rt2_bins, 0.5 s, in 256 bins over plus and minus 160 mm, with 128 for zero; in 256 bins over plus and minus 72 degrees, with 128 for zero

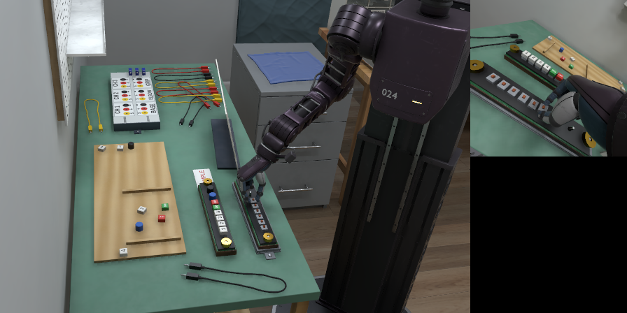R 224 -291 44, 9 21 -97, 72 -69 -9, 5, tips 14 25 104, 14 48 105, 6 37 53, -9 36 47, -18 35 43. Base. Camera 1223 226 896, -73 -42 -54, -54 84 7

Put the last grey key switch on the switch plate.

0 125 128 127 129 118 128 255 128 128 128 128 128 128 128 128 128 128 128 128 128 128 128 128 128 128
